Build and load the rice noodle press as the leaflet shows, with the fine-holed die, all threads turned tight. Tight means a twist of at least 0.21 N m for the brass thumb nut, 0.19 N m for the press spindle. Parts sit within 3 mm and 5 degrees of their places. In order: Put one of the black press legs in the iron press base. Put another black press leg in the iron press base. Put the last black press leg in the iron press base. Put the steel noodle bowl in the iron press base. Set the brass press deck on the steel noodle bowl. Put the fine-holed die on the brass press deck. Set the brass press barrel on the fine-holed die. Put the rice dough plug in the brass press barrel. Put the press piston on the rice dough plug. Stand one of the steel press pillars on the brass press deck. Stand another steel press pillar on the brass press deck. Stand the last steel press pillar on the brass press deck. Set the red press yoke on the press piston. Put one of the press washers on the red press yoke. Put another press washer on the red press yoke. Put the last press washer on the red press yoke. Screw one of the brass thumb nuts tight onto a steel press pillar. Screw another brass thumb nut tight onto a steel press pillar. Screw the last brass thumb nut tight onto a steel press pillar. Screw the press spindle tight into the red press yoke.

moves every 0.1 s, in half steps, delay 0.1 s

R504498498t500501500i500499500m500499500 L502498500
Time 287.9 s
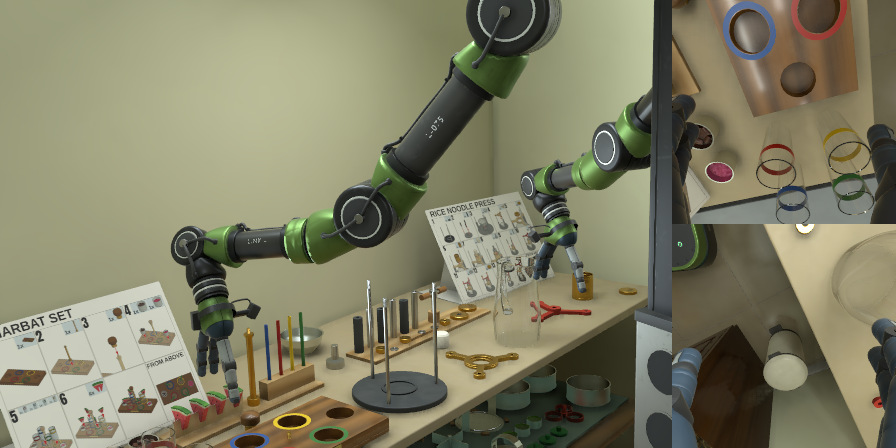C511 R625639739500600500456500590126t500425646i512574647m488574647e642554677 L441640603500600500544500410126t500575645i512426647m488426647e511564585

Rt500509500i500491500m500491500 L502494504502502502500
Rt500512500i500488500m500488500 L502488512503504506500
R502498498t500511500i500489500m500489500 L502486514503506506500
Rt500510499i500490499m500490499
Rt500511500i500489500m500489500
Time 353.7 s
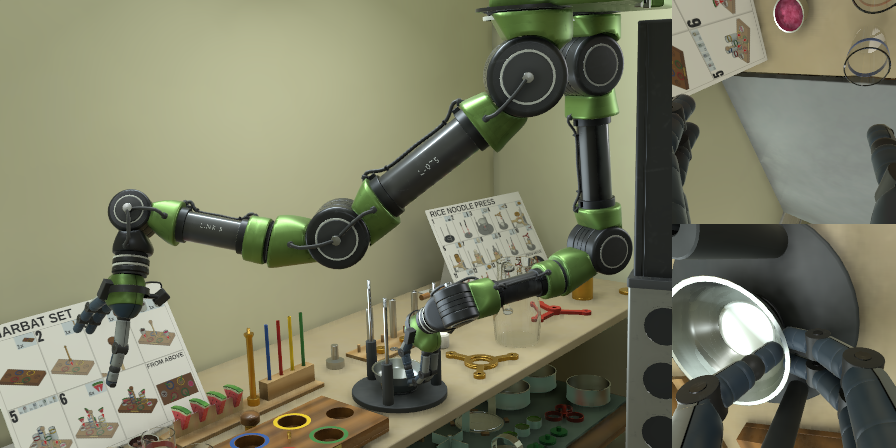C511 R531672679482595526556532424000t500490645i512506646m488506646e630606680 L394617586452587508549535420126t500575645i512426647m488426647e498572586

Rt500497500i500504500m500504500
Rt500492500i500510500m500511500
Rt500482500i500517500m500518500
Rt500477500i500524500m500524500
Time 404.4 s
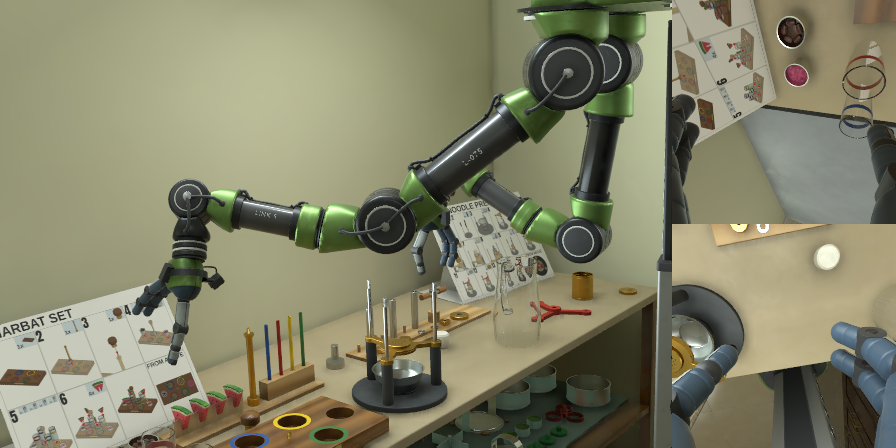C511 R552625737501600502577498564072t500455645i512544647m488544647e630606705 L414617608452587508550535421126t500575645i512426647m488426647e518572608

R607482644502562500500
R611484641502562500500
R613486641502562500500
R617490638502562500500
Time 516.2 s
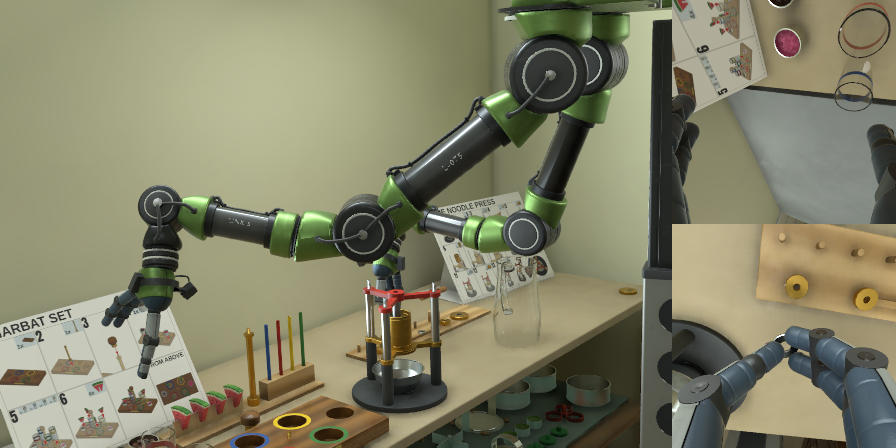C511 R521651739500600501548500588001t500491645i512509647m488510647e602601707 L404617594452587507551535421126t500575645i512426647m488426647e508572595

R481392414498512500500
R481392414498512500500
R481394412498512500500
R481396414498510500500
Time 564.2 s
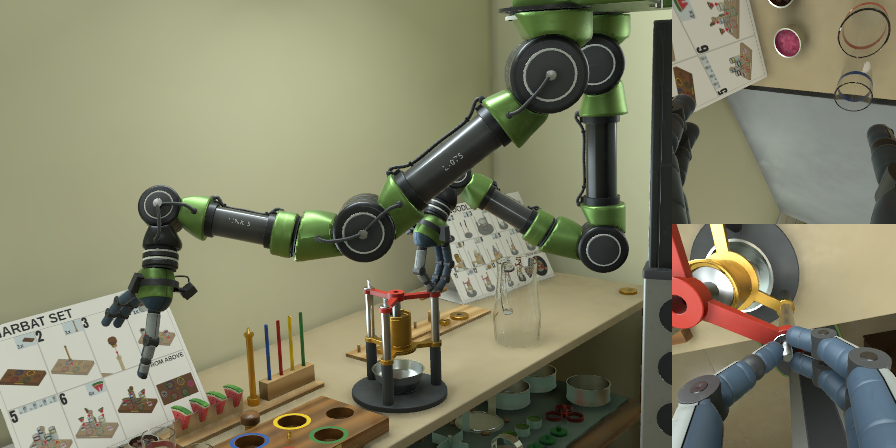C511 R544626693500600500575500566002t500492645i512510647m488511647e634607687 L404618594451587508551535421126t500575645i512426647m488426647e508572595

Ri500497499m500497499
Rt500501499i500498499m500498499
Rt500494501i500505500m500505500
Rt500485501i500512500m500512500
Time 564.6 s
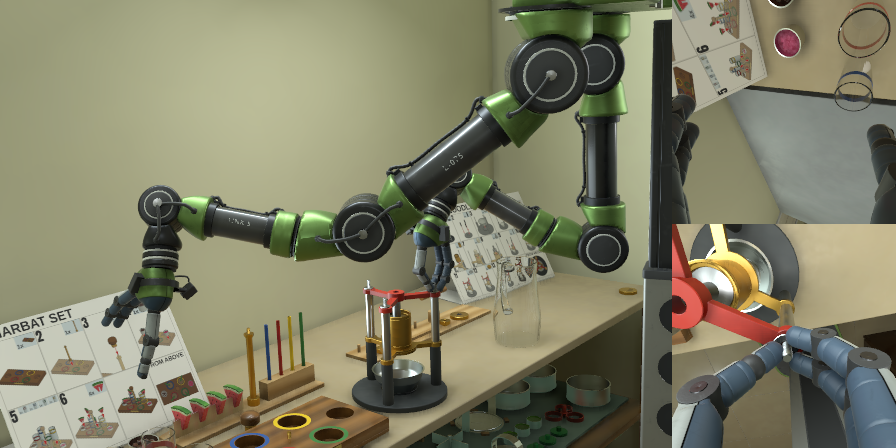C511 R544626693500600500575500566002t500491644i512510647m488511647e634607687 L404618594451587508551535421126t500575645i512426647m488426647e508572595

Rt500483501i500515500m500514500
Rt500485500m500512500
Rt500488500
R502500500t500495500m500503500
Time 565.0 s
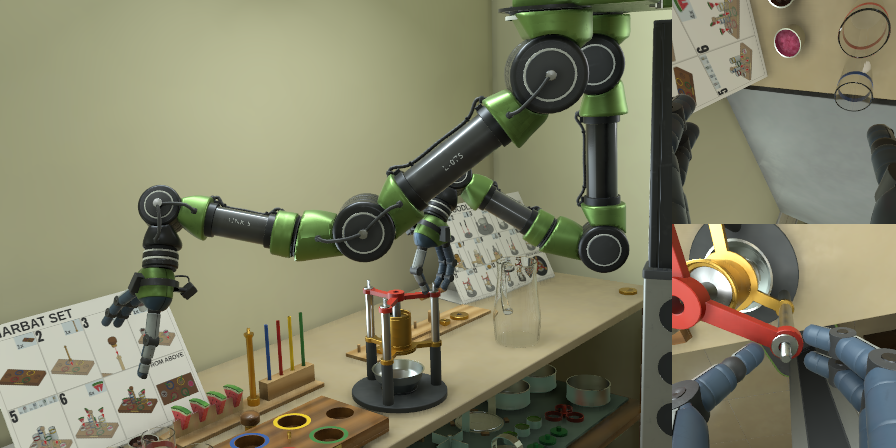C511 R545626693500600500575500566033t500474645i512524647m488524647e634607687 L404617594451587507551535421126t500575645i512426647m488426647e508572595

Rt500501500
R502492500
R502478500
R501460504
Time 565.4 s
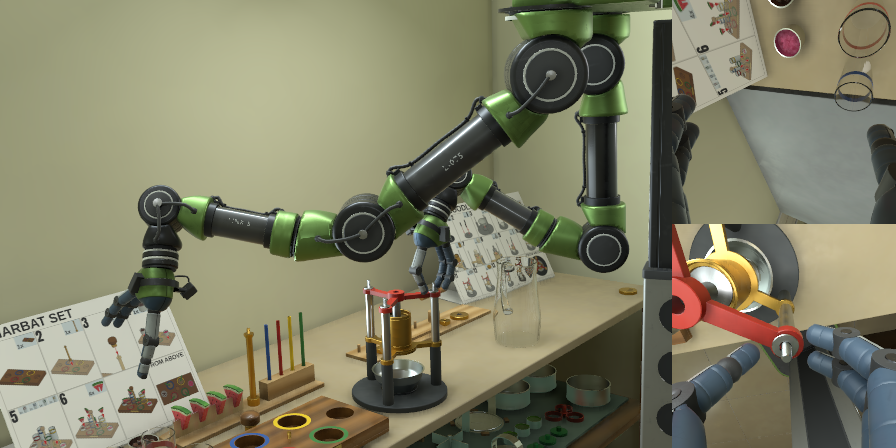C511 R545625693500600500575500566036t500473645i512525647m488526647e634607687 L404617594451587507551535421126t500575645i512426647m488426647e508572595

R497446510500502500500
R486460532502506500500
R470496564502510500500
R454540595502514498500
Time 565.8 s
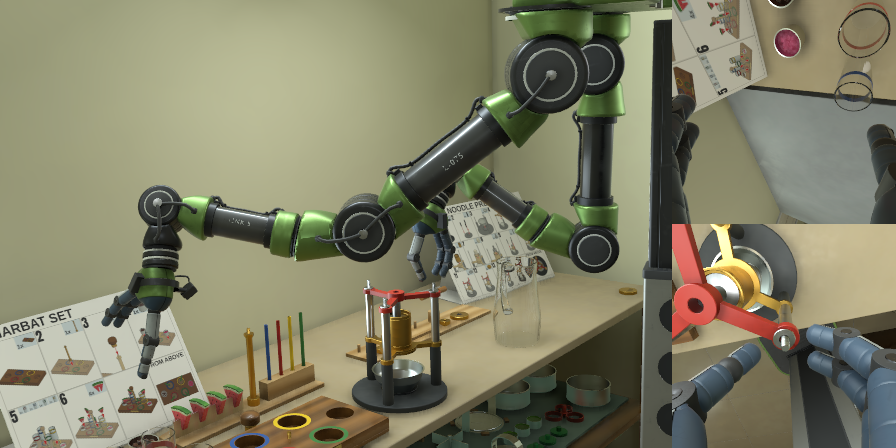C511 R543619696500600501576500565035t500473645i512525647m488526647e630607688 L404617594451587508551535421126t500575645i512426647m488426647e508572595

R444576616500516498500
R440596627500516498500
R440606629502516500500
R442610626502516500500
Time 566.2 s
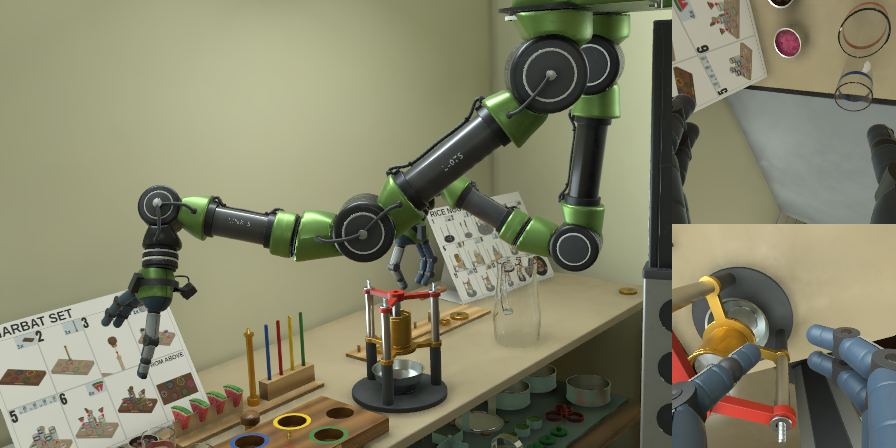C511 R534630714502600500582498558035t500473645i512525647m488526647e622607691 L404618594451587508551535421126t500575645i512426647m488426647e508572595

R441612624502514500500
R443614620502514500500
R444616616502514500500
R453612603504514499500
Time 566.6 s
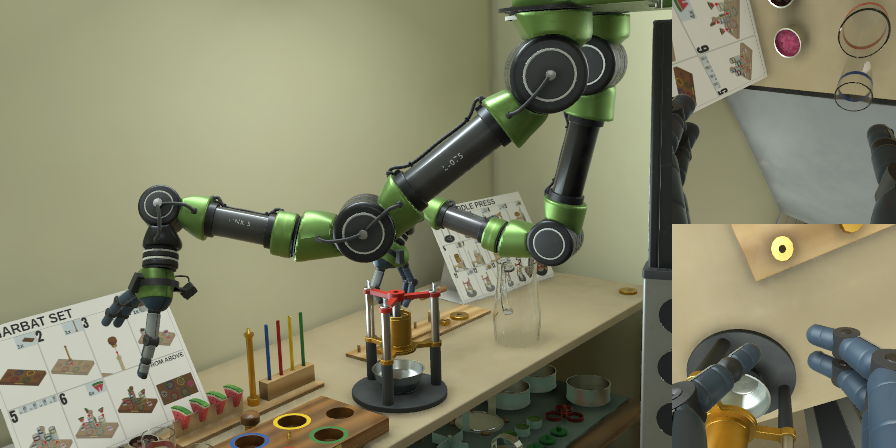C511 R524649734503600500586497551035t500473645i512525647m488526647e612605698 L404617594451587507551535421126t500575645i512426647m488426647e508572595

R462602583504512501500
R475586558504510501500
R486568532502506502500
R494548513
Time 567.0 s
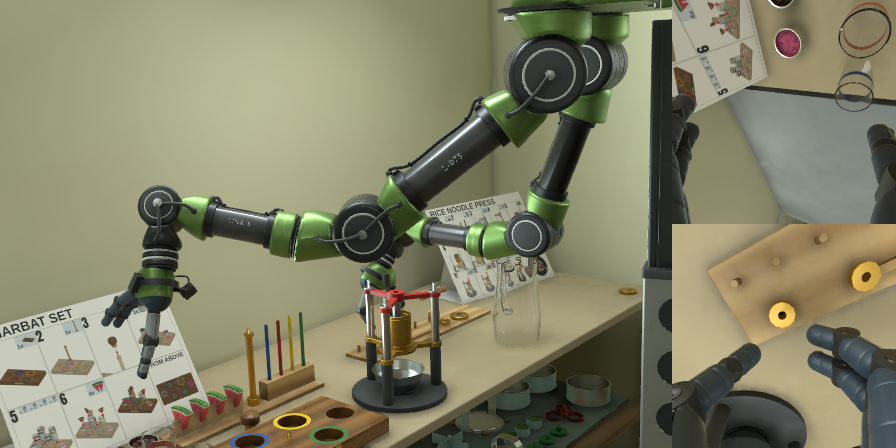C511 R518665747504600501589496545035t500473645i512526647m488526647e603602705 L404618594451587507551535421126t500575645i512426647m488426647e508572595

hold
hold
R502502500
hold
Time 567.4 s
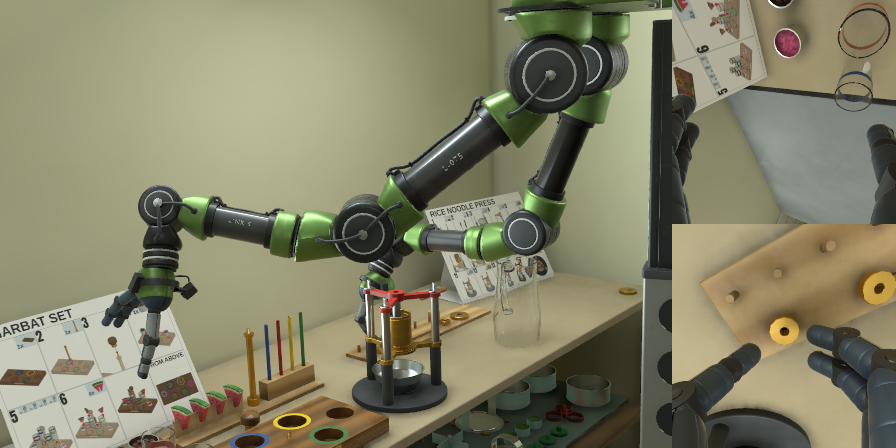C511 R517670748503600501590497544035t500473645i512526647m488526647e602601707 L404617594451587507551535421126t500575645i512426647m488426647e508572595

hold
R502514500
R502528500
R502542500
R502544502
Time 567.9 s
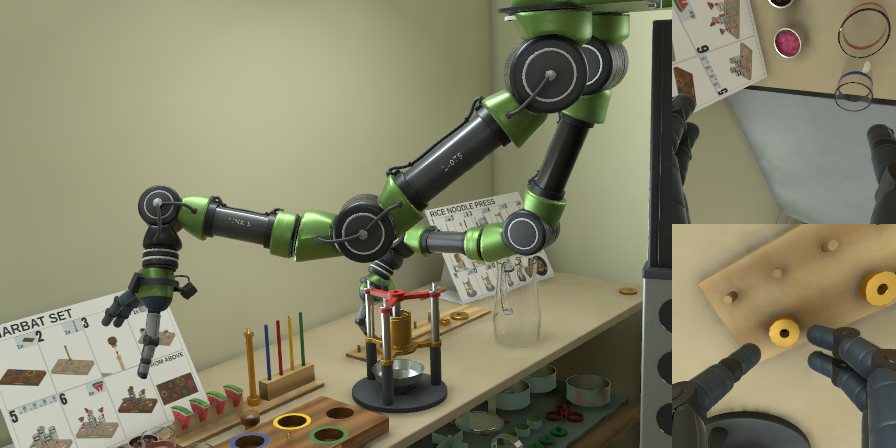C511 R517672748503600501590497544035t500473645i512525647m488526647e601601707 L404617594451587507551535421126t500575645i512426647m488426647e508572595

R502540502
R502532500
hold
hold
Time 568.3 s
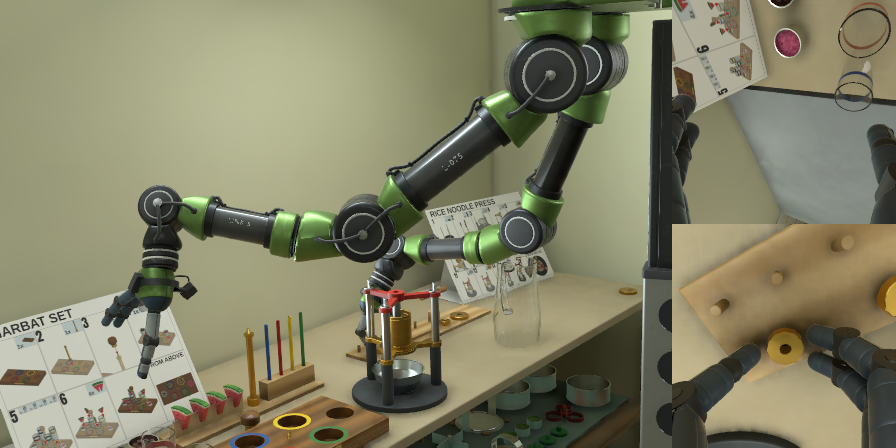C511 R517679748503600501590497544035t500473645i512525647m488526647e600600708 L404617594451587507551535421126t500575645i512426647m488426647e508572595

R504502499
R504502499502502500500
hold
hold
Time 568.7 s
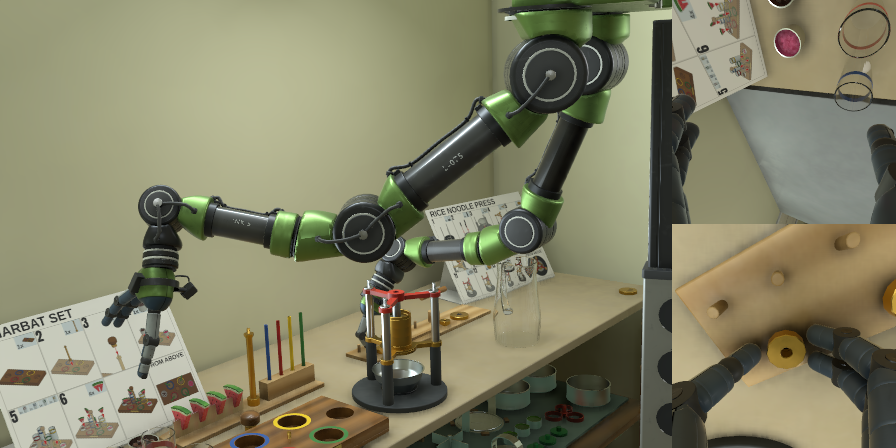C511 R517680748503600501590497544035t500474645i512526647m488526647e600600708 L404617594451587507551535421126t500575645i512426647m488426647e508572595

R502502500500500500500t500500501
Rt500504500i500495500m500495500
hold
R504502501t500505500i500495500m500495500
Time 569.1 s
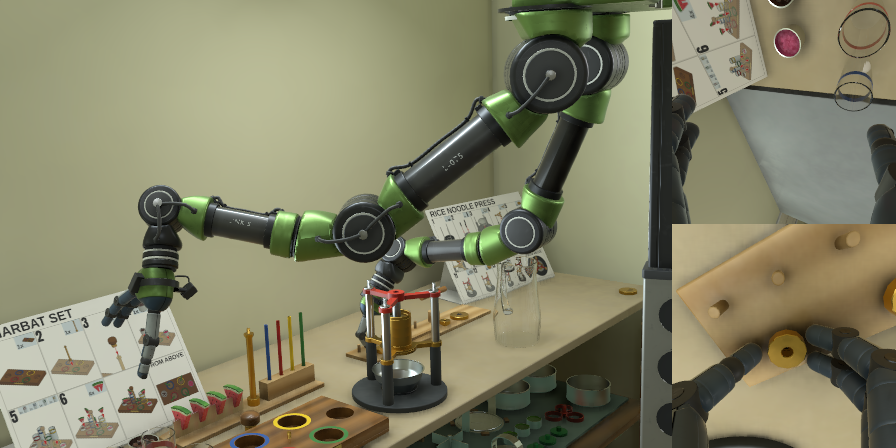C511 R517680748503600502590497544032t500475645i512524647m488524647e600600708 L404617594451587507551535421126t500575645i512426647m488426647e508572595

Ri500495500m500495500
Rt500505500i500501500m500495500
Rt500505500m500495500
Rt500506500i500502500m500495500
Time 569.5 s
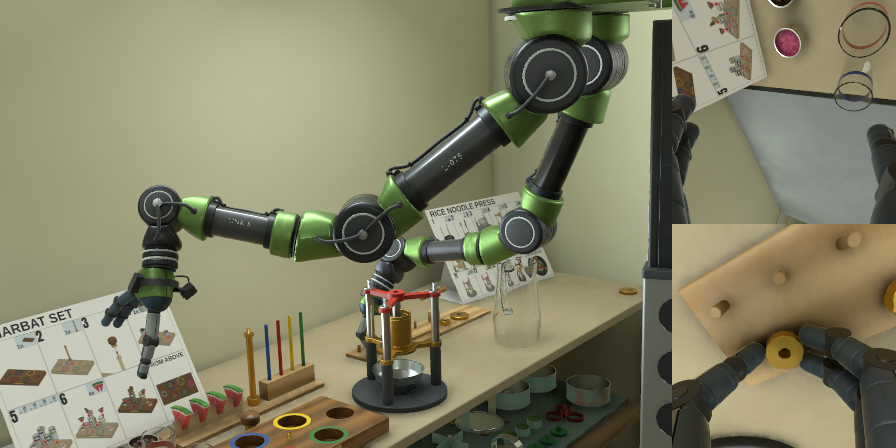C511 R516679748502600502590497544025t500477646i512521647m488518647e600600708 L404618594451587508551535421126t500575645i512426647m488426647e508572595

Rm500499500
Rt500504498i500497499m500498499
Rt500506497i500495499m500495498
Rt500509496i500493498m500492497
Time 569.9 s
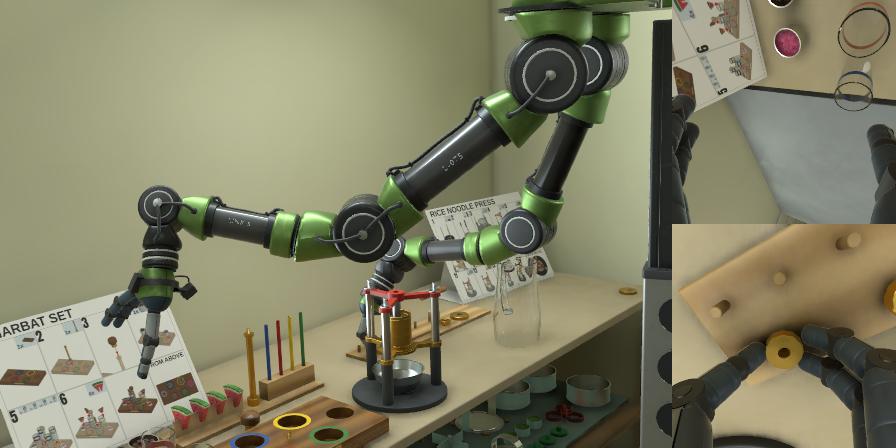C511 R517679748502600502590497544024t500478646i512521646m488517647e600600708 L404618594451587508551535421126t500575645i512426647m488426647e508572595

hold
Rt500508498
hold
hold
